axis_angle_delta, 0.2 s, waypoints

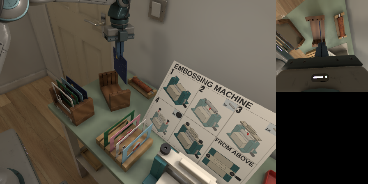R 623 158 238, -2 -7 -100, 96 -27 -1, 1. Camera 226 -351 608, 54 51 -66, 74 -67 8

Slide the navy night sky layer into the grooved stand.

position: 0.2 0.3 -1.5; rotation: 0.84 -0.52 -0.13 0.5; gripper: 0.0
